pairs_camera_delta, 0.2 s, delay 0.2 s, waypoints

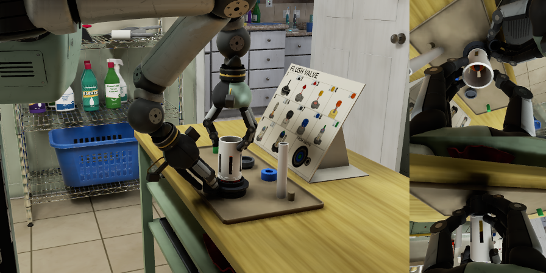R 7 103 1097, 56 63 54, -52 -24 82, 29, tips 0 -22 145, 23 17 145, 0 25 147, -23 16 146. L 62 11 1108, -1 96 28, -98 -6 17, 50, tips 0 35 145, 23 -25 146, 0 -33 147, -23 -25 146. Base. Camera 469, -1 -96 -29

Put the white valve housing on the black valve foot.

R: position x=+0 y=+0 z=+0 rotation rx=-0.2 ry=+0.1 rz=+0.3 grip=-15 thumb thumb_x=+0 thumb_y=+7 thumb_z=-2 index index_x=+0 index_y=+0 index_z=+0 middle middle_x=+0 middle_y=-11 middle_z=-3 ring ring_x=+0 ring_y=+0 ring_z=+0 | L: position x=+0 y=+12 z=+4 rotation rx=+0.0 ry=+7.6 rz=+1.6 grip=-15 thumb thumb_x=+0 thumb_y=-21 thumb_z=-5 index index_x=+0 index_y=+10 index_z=-2 middle middle_x=+0 middle_y=+18 middle_z=-4 ring ring_x=+0 ring_y=+8 ring_z=-2 | base forward=+0 left=+1 turn_left=+0.0
